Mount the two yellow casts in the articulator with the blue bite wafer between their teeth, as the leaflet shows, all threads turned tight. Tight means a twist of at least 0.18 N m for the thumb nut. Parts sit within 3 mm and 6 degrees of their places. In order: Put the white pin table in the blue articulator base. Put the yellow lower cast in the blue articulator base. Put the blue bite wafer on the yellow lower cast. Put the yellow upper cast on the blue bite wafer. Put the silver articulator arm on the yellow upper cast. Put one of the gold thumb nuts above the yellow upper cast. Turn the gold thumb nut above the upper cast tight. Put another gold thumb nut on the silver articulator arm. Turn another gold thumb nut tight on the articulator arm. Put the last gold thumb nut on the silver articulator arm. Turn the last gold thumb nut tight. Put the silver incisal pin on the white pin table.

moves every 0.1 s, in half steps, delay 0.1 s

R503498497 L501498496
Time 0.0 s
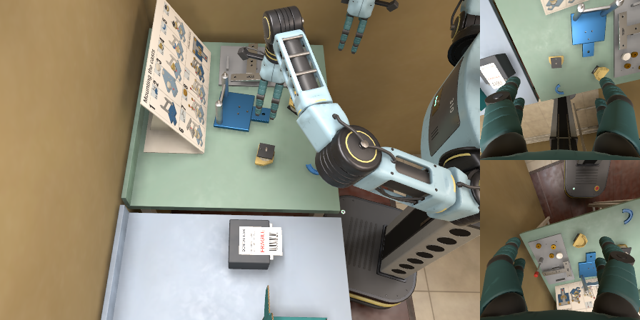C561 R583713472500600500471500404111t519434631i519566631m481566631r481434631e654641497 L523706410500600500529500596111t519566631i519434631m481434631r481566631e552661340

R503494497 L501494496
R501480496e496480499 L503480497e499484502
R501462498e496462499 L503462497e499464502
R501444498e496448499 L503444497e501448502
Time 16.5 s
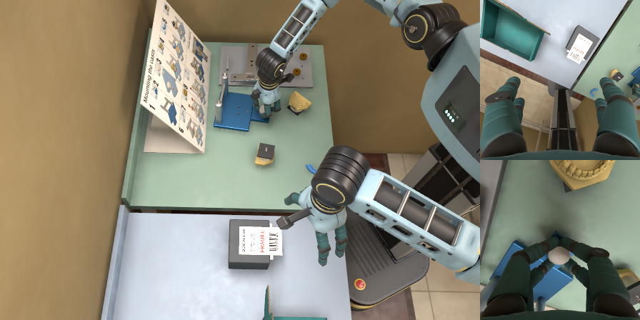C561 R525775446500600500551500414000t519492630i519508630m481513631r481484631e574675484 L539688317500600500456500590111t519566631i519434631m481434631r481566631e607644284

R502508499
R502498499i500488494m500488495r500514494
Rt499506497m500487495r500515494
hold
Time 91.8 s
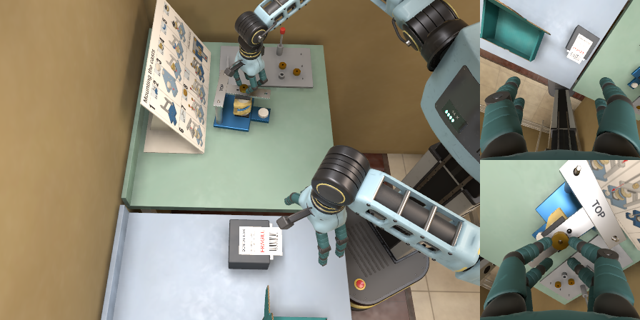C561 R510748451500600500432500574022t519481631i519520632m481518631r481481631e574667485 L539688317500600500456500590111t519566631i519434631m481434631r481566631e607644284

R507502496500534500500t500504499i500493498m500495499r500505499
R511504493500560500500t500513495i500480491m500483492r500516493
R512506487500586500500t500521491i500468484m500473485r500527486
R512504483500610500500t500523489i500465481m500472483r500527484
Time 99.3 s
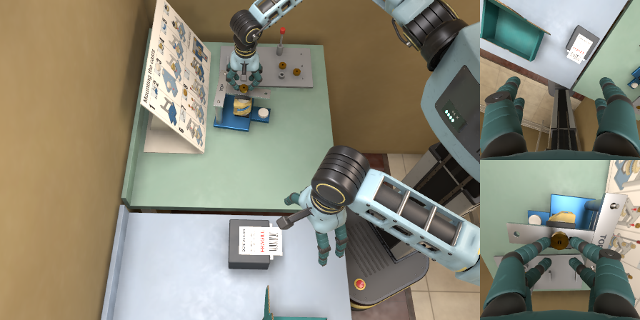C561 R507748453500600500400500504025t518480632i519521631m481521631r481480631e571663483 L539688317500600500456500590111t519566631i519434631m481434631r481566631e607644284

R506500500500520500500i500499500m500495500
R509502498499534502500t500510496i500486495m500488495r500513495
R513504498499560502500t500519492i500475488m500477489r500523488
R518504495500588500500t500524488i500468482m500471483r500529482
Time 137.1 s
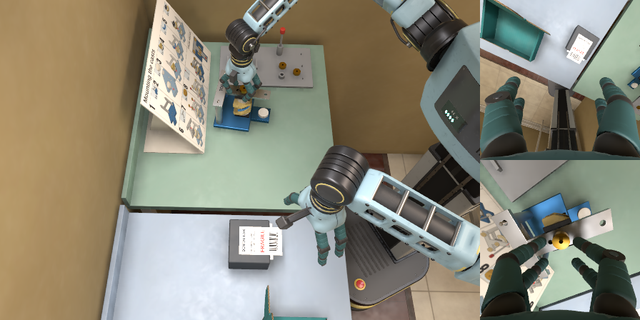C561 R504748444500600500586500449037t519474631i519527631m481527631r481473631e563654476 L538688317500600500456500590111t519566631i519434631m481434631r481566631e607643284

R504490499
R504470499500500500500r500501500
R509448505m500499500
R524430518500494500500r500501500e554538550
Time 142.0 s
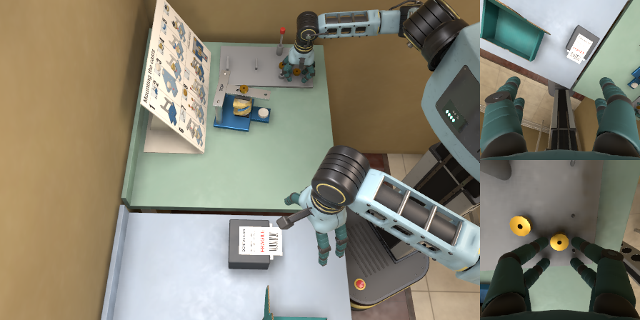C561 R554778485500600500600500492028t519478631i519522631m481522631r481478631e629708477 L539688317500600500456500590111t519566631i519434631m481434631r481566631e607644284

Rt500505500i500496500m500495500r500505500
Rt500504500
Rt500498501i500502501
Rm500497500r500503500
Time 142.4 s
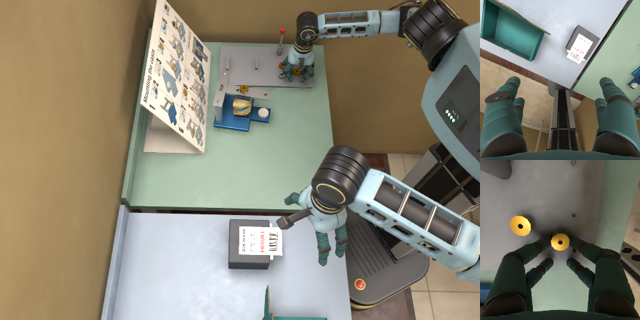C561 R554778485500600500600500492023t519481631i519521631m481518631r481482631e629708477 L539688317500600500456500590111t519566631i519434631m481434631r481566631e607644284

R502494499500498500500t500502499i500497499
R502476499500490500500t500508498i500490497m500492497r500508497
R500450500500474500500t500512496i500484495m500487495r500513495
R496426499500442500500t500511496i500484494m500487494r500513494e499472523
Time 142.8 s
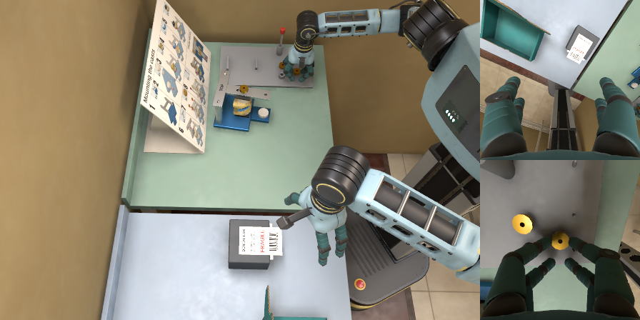C561 R554776485500600500600500495021t519482631i519519631m481513630r481486630e629707477 L539688317500600500456500590111t519566631i519434631m481434631r481566631e607644284

R489412497500410500500t500511496i500483494m500490496r500510496e493474523
R478408491500388500500t500510497r500505498e480482519
R464410489500378500500e464482522
R448416486500374500500e446470534
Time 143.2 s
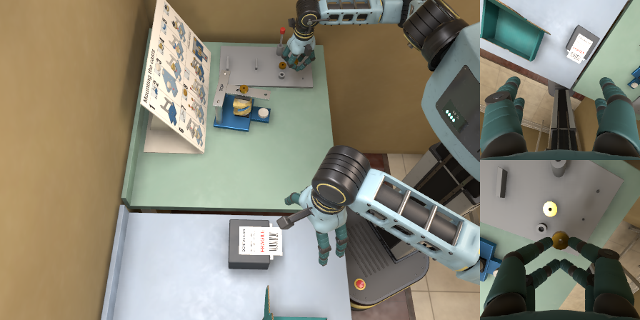C561 R550759484500600500584500554020t519483630i519519631m481506627r481493627e627702482 L539688317500600500456500590111t519566631i519434631m481434631r481566631e607644284

R436424483500372500500e430460539
R421434478500372500500
R409442475500372500500
R398450471499374502500
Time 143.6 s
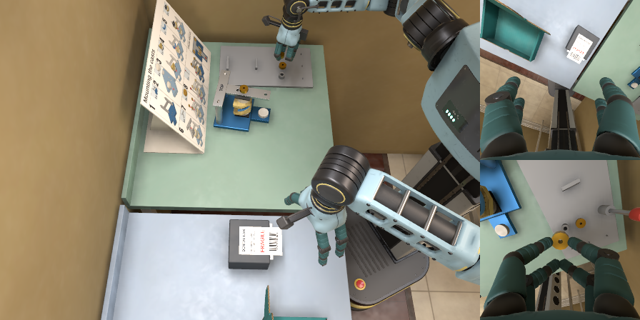C561 R537748481501600500523500597020t519483630i519519631m481506627r481493627e613694489 L539688317500600500456500590111t519566631i519434631m481434631r481566631e607644284

R390456469499374502500
R380458468499380502500
R374460466499384502500
R372460467499386502500
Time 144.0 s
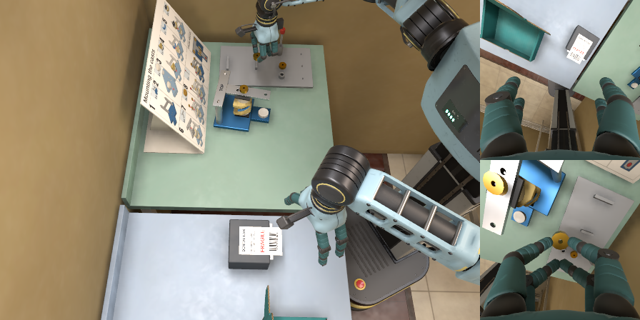C561 R516741475501600500451501587020t519483630i519519631m481506627r481493627e591682490 L539688317500600500456500590111t519566631i519434631m481434631r481566631e607644284

R374464468499386502500
R392472476499386502500
R416480481499392504500e403402439
R447492488499414504500
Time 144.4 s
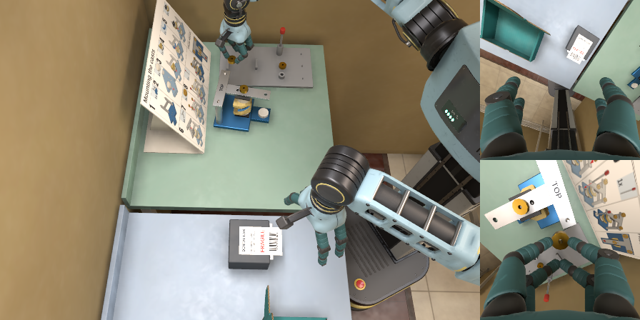C561 R498737470502600500410502544020t519483630i519519631m481506627r481493627e573665485 L538688317500600500456500590111t519566631i519434631m481434631r481566631e607643284

R471502491499440504500
R490506497499468502500
R498502499499486502500
hold
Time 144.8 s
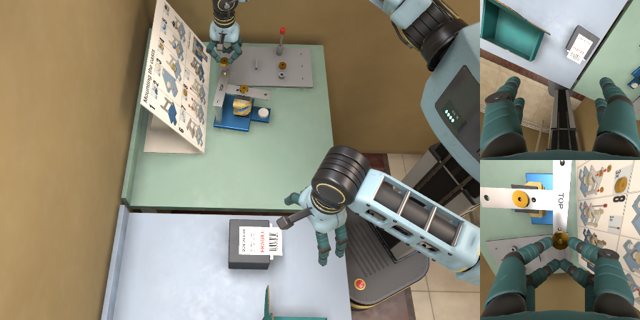C561 R492737469501600500401501511020t519483630i519519631m481506627r481493627e565658478 L539688317500600500456500590111t519566631i519434631m481434631r481566631e608643284

hold
hold
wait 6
R507496498
hold
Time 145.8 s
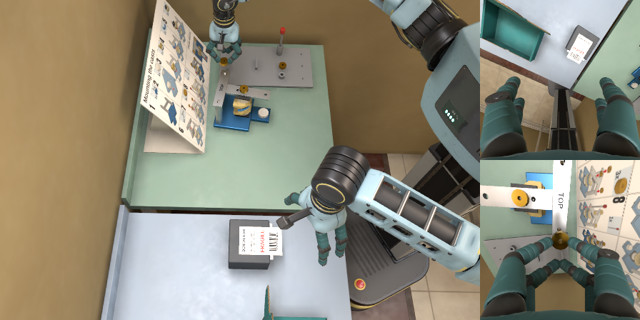C561 R492737469501600500401501511020t519483630i519519631m481506627r481493627e565658478 L539688317500600500456500590111t519566631i519434631m481434631r481566631e607643284

hold
hold
hold
R504500499
R506504500
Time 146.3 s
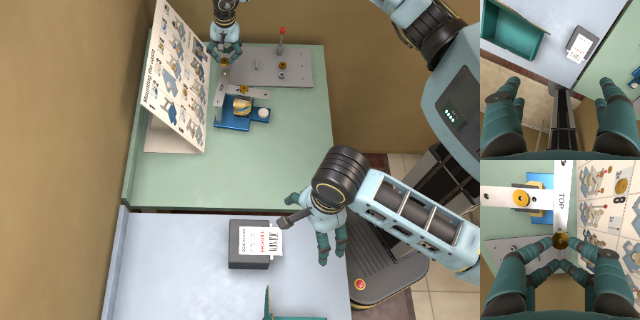C561 R492737469501600500401501511020t519483630i519519631m481506627r481493627e565659478 L539688317500600500456500590111t519566631i519434631m481434631r481566631e607643284

R506508500
R506510502
R504510501
R504510501
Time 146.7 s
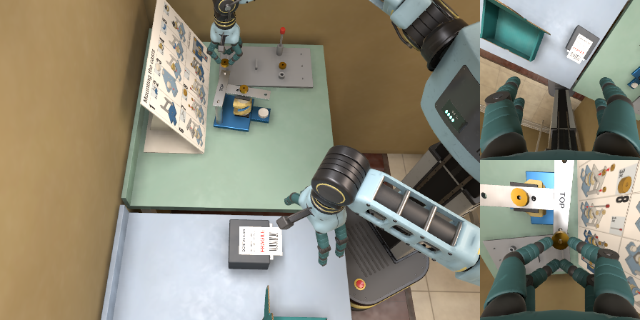C561 R493739469501600500401501511020t519483630i519519631m481506627r481493627e565659478 L539688317500600500456500590111t519566631i519434631m481434631r481566631e607643284

R504510499e494494492
R506510500e492492491
R504508499
R504508499
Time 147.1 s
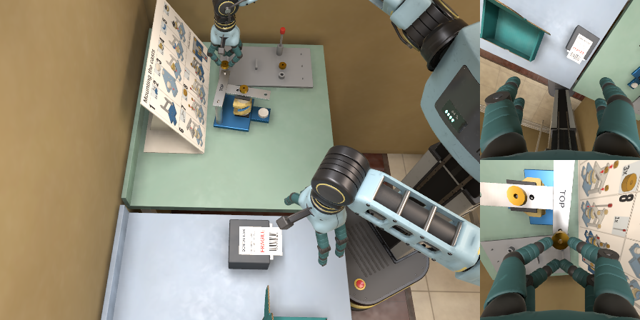C561 R493741470501600500401501511020t519483630i519519631m481506627r481493627e564658477 L538688317500600500456500590111t519566631i519434631m481434631r481566631e607643284

R504510499
R504510499
R504510499
R505510497
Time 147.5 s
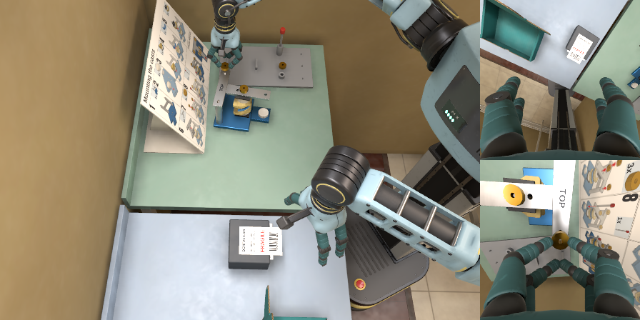C561 R493743470501600500401501510020t519483630i519519631m481506627r481493627e564658477 L539688317500600500456500590111t519566631i519434631m481434631r481566631e607643284

R505510497
R504508499
R504510499
R504510499
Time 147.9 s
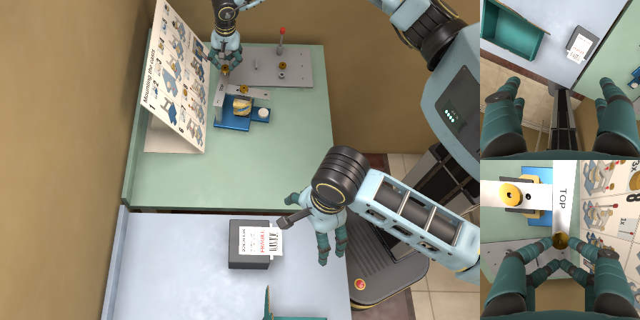C561 R493745470501600500401501511020t519483630i519519631m481506627r481493627e563658476 L539688317500600500456500590111t519566631i519434631m481434631r481566631e607643284

R504510499
R504510499e489496488
R504510499e488492486
R504496499e499498498
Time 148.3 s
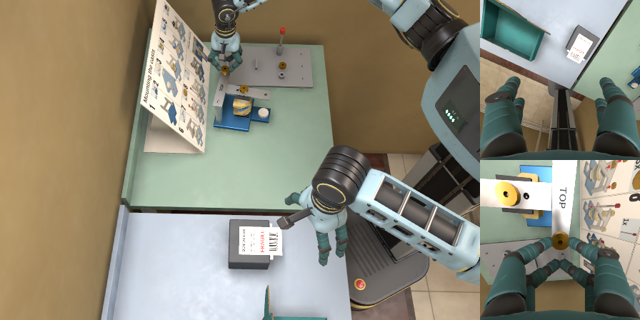C561 R493747470500600500401500511019t519483630i519518630m481506627r481493627e562658475 L539688317500600500456500590111t519566631i519434631m481434631r481566631e607643284

Re501506502
hold
hold
hold
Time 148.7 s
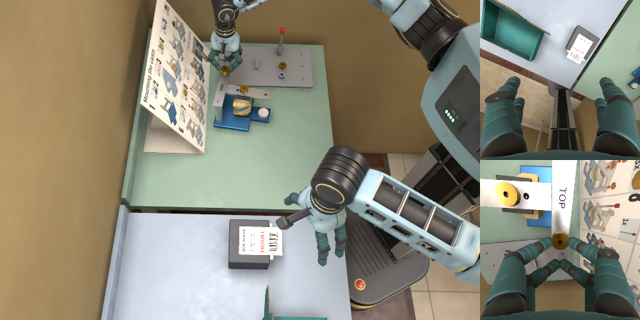C561 R493747470501600500401501511019t519482630i519518630m481506627r481493627e562659475 L538688317500600500456500590111t519566631i519434631m481434631r481566631e607644284

hold
hold
R504504499
R504508499
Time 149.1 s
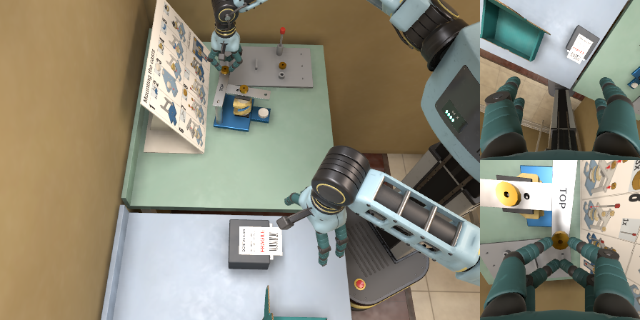C561 R493747470500600500401500511019t519482630i519518630m481506627r481493627e562659475 L539688317500600500456500590111t519566631i519434631m481434631r481566631e607643284

R504512499e486494485
R504496499e499498498
hold
R502496499
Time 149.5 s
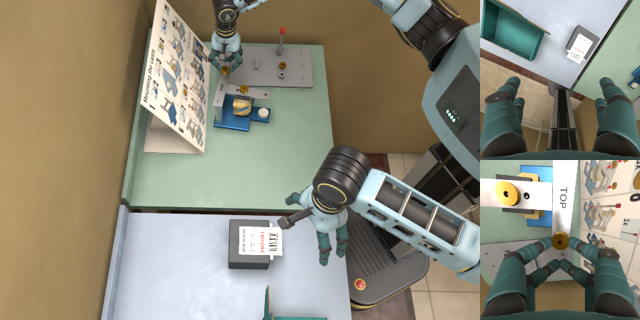C561 R493747470500600500401500511020t519482630i519519630m481506627r481493627e562659475 L539688317500600500456500590111t519566631i519434631m481434631r481566631e607644284

hold
hold
hold
R504492499
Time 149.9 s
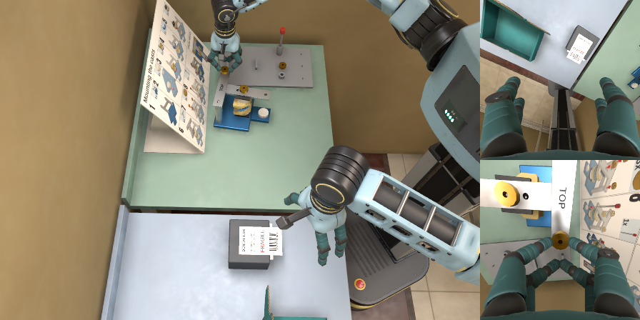C561 R493747469501600500401501511020t519483630i519519630m481506627r481493627e562659475 L538688317500600500456500590111t519566631i519434631m481434631r481566631e607643284

R504492499
R504492499e497492495
R505494497e490490491
R503496497
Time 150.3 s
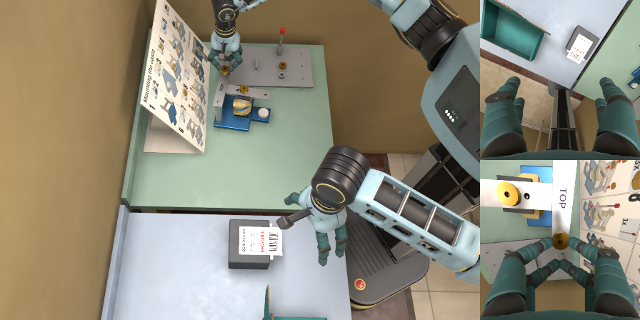C561 R493746470501600500401501510020t519483630i519519630m481506627r481493627e562658475 L538688317500600500456500590111t519566631i519434631m481434631r481566631e607643284

R503496497
hold
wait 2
R504500499
R504504499
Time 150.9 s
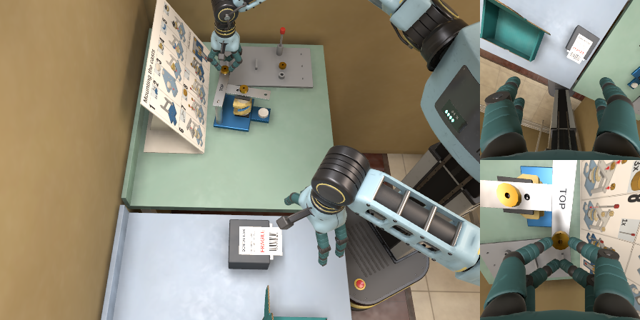C561 R493746469501600500401501511020t519483630i519519630m481506627r481493627e562657475 L539688317500600500456500590111t519566631i519434631m481434631r481566631e607643284

R504506499
R505506497
R505506497
R504506499
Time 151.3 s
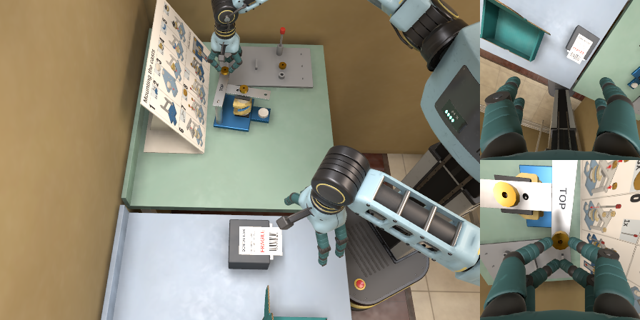C561 R493748469501600500401501510020t519483630i519519631m481506627r481493627e561657474 L538688317500600500456500590111t519566631i519434631m481434631r481566631e607643284

R504504499
hold
hold
hold
R508500500502516501500
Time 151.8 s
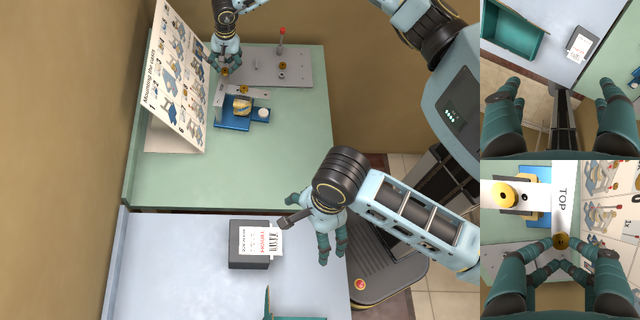C561 R493748469500600500401500511019t519483630i519519631m481506627r481493627e561658474 L539688317500600500456500590111t519566631i519434631m481434631r481566631e607643284

R511500499502534501500
R516502496500566500500
R518502495500592500500
R522502490500618500500
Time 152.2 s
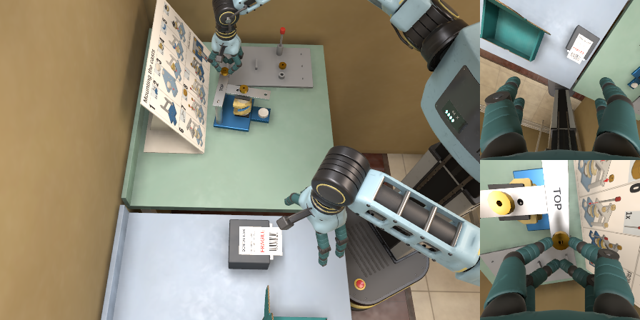C561 R493748469500600500404500528019t519483630i519519631m481506627r481493627e561657474 L539688317500600500456500590111t519566631i519434631m481434631r481566631e607643284

R521502486500634500500
R518502482500642500500
R515502479500644500500e495488494
R511502478501644498500e490486486
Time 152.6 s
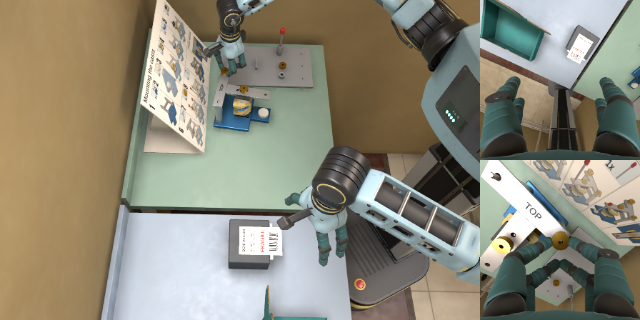C561 R496749466500600499458500591019t519483630i519519631m481506627r481493627e563654475 L539688317500600500456500590111t519566631i519434631m481434631r481566631e607643284

R504502478501644498500e487484481
R500502479501646498500
R496502480501646498500
R491502483501646498500
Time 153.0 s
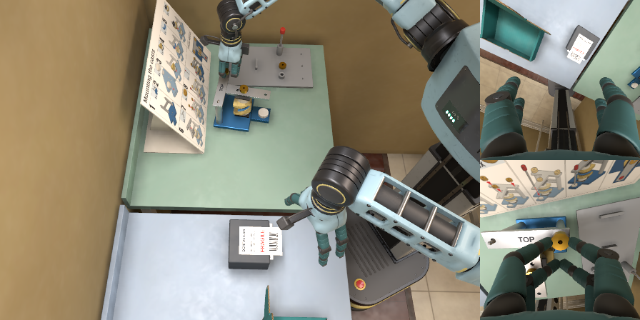C561 R496749463500600499531501595019t519483630i519518631m481506627r481493627e561652473 L539688317500600500456500590111t519566631i519434631m481434631r481566631e607643284

R488502486501644498500
R484502491500644500500
R483502495500644500500
R483502501500646500500
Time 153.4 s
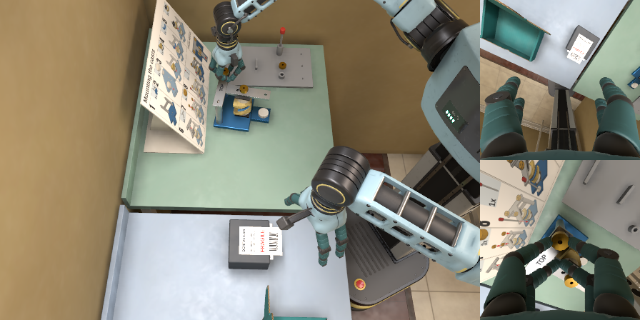C561 R494749460500600500592500539019t519482630i519518630m481506627r481493627e557649467 L539688317500600500456500590111t519566631i519434631m481434631r481566631e607643284

R482502505500646500500
R484502512501646498500
R485502514500646500500
R490502520500644500500
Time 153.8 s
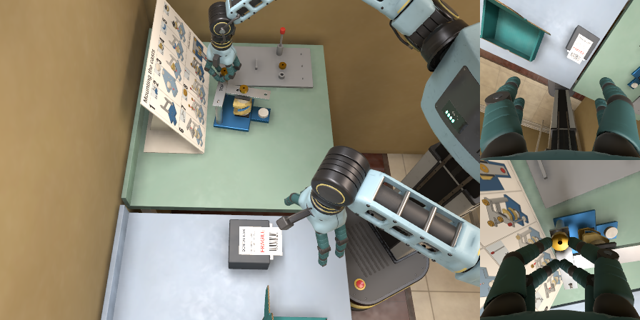C561 R490749460500600500589500455019t519482630i519518631m481506627r481493627e553648460 L538688317500600500456500590111t519566631i519434631m481434631r481566631e607643284

R493502523500644500500
R499502525500644500500
R503502526500646500500
R509502526500646500500
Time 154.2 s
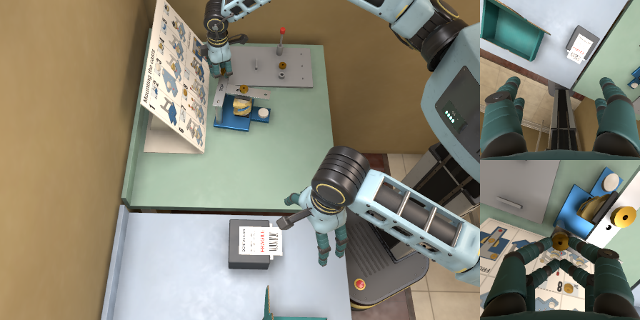C561 R487749463500600500525500403019t518483630i519519631m481506627r481493627e550649456 L539688317500600500456500590111t519566631i519434631m481434631r481566631e607643284

R513502525500644500500
R518502522500644500500e498498493
R521502519500644500500e500494494
R525502514500644500500e497490489
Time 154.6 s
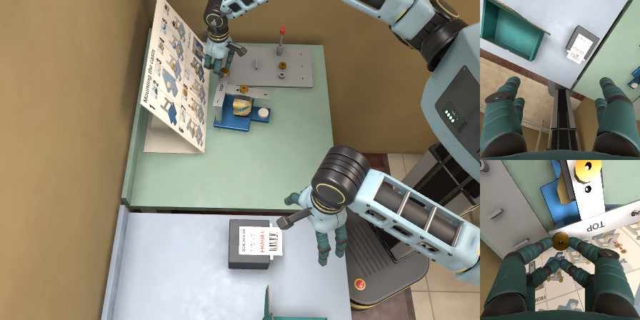C561 R488749467500600500443500418019t519483630i519519631m481506627r481493627e549648453 L539688317500600500456500590111t519566631i519434631m481434631r481566631e607643284

R528502511500642500500
R526502504502632499500
R525502501502614499500
R517502499501576498500
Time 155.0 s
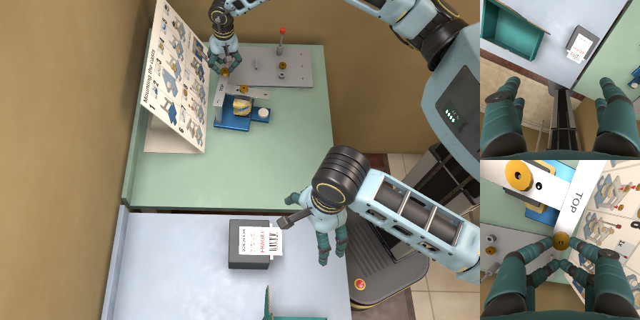C561 R492749469500600500400500497019t519484630i519519631m481506627r481493627e549645449 L539688317500600500456500590111t519566631i519434631m481434631r481566631e607643284

R511502499500538500500
hold
hold
Rt500508498i499482493m500496498
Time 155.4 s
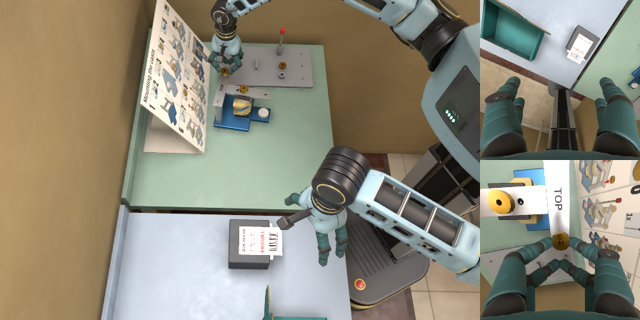C561 R493749469500600500402500521019t519484630i519519631m481506627r481493627e548644449 L539688317500600500456500590111t519566631i519434631m481434631r481566631e607643284

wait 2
R504498501t500504499i500491497m500498499r500502499
R504494501502496499500t500501500i500501500m500499500r500499500
R502494501502490501500t500498500i500503500m500502500r500498500
R500496500500478500500t500496499i500504500m500504500r500496500
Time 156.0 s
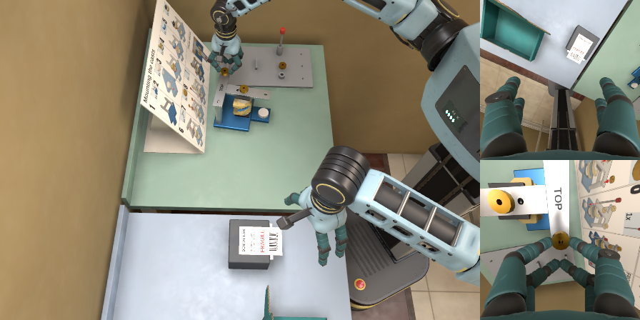C561 R493749469500600500402500520021t519482631i519520631m481506627r481492627e548644448 L539688317500600500456500590111t519566631i519434631m481434631r481566631e607643284

R496496501500456500500t500494500i500505500m500511502r500491502
R491496502500430500500t500494500m500513503r500488503
R488496498500400500500t500497501i500501500m500512503r500489503
R483494493500378500500m500509502r500492502
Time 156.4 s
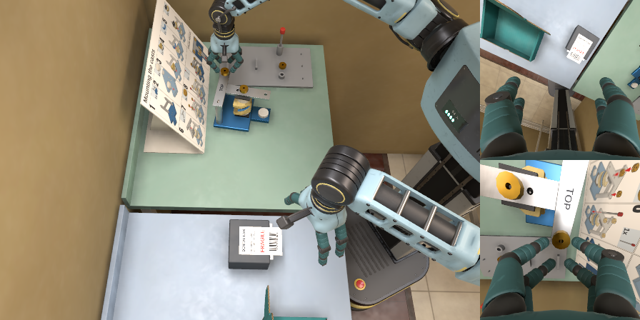C561 R491748469500600500402500482033t519476631i519525631m481518630r481482630e549645451 L539688317500600500456500590111t519566631i519434631m481434631r481566631e607643284

R485496489500366500500r500495501
R486496485499362502500m500503501
R489498482499362502500r500498501
R494498479500362500500
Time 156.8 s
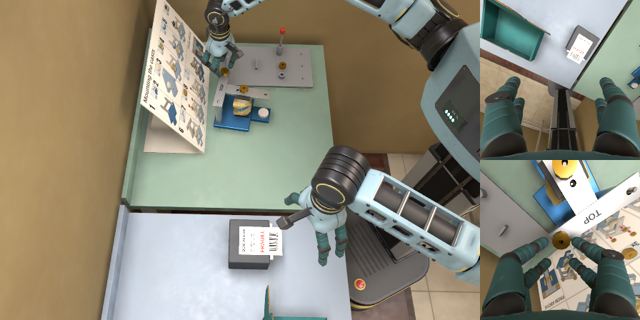C561 R488748467500600500446500416032t519476631i519524631m481523631r481478631e550648455 L538688317500600500456500590111t519566631i519434631m481434631r481566631e608643284

R497498476500362500500m500501500
R501498475500362500500r500499500
R507496477499362502500
R511496478499362502500
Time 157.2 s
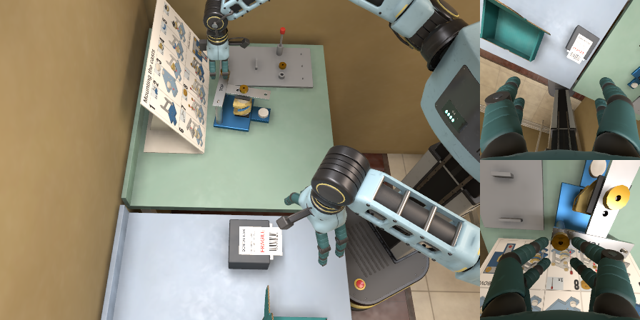C561 R487748464500600500515500401032t519476631i519524631m481524631r481476631e550649456 L538688317500600500456500590111t519566631i519434631m481434631r481566631e608643284

R517498480500362500500
R520498481500362500500
R523498486500362500500
R524496489500362500500
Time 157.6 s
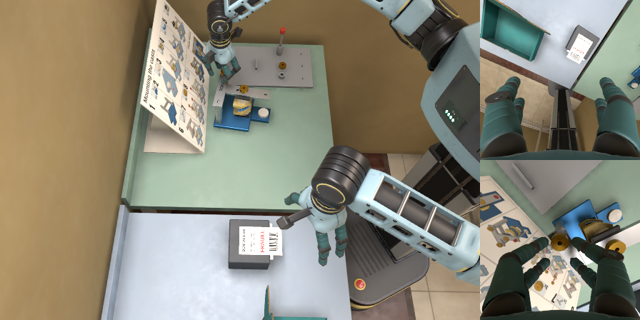C561 R490748460500600500589500454032t519476631i519524631m481524631r481476631e553648462 L539688317500600500456500590111t519566631i519434631m481434631r481566631e607643284

R526498495500362500500
R525498499500362500500
R526498504500362500500
R524498509500362500500
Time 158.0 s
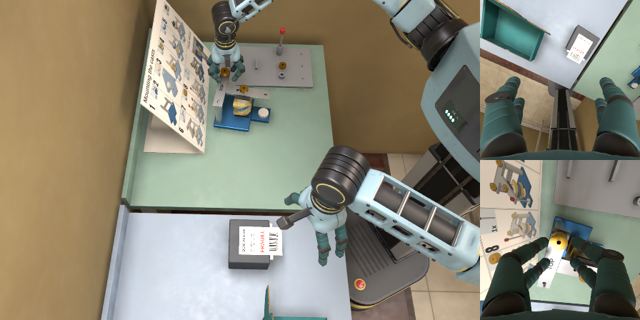C561 R493748460500600500597500525032t519476631i519524631m481524631r481476631e556649466 L539688317500600500456500590111t519566631i519434631m481434631r481566631e607643284

R521496513500362500500
R518498516500364500500
R516498517500372500500
R510498516500388500500
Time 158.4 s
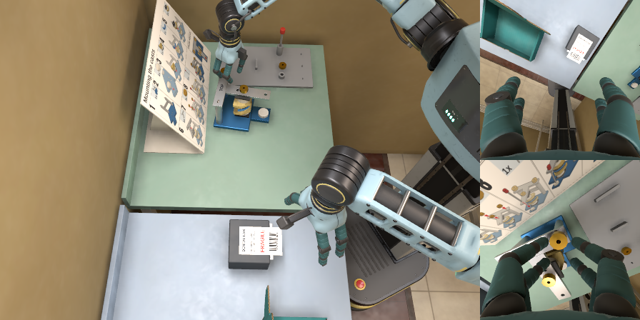C561 R496748462500600500548500588032t519476631i519524631m481524631r481476631e560651472 L539688317500600500456500590111t519566631i519434631m481434631r481566631e607643284

R507496511500426500500
R505498506
hold
R504498499500498500500
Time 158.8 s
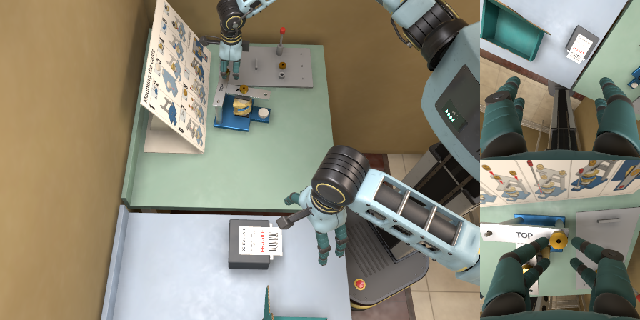C561 R497748464500600500508500600032t519476631i519524631m481524631r481476631e562653475 L539688317500600500456500590111t519566631i519434631m481434631r481566631e607643284

hold
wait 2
R503498497500504500500t500505500i500490500m500496500r500505500
R503498497500508500500
R502498494500516500500t500505500i500496500m500496500
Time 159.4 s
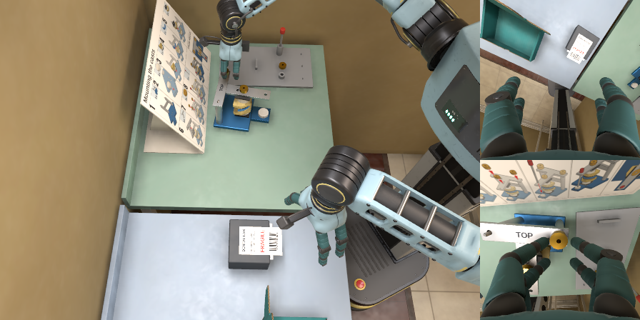C561 R497748464500600500509500600023t519479631i519519631m481522631r481479631e562653474 L539688317500600500456500590111t519566631i519434631m481434631r481566631e607643284

R502496494500530500500t500500499m500496500r500505500
R501496490500558500500t500499500m500496500r500505500
R500498485500584500500m500496500
R497498482500608500500m500498500r500501500e485492481
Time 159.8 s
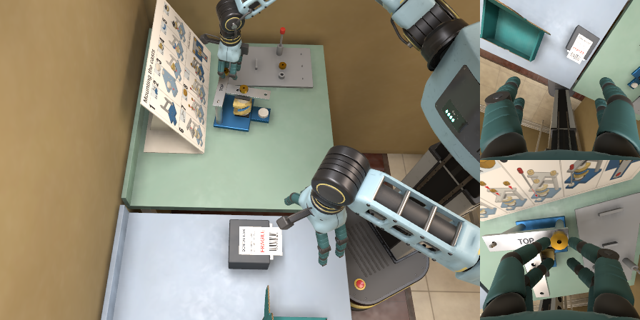C561 R496748463500600500538500592024t519479631i519520631m481517631r481484631e561652473 L539688317500600500456500590111t519566631i519434631m481434631r481566631e607643284

R493498483500624500500t500505498i500493498m500495498r500505498
R488496484502632501500t500509497i500487496m500490496r500511496
R485498487502634501500t500512496i500483494m500486494r500515494
R484498491500634500500
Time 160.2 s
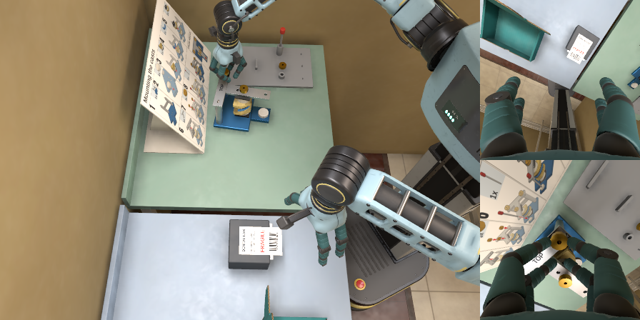C561 R494748460500600500591500541020t519481630i519517631m481509628r481492628e557650468 L538688317500600500456500590111t519566631i519434631m481434631r481566631e607643284

R482496497499634502500t500511497i500484494
R483496501500634500500m500495498
R482496505502632501500
R484498510502632501500
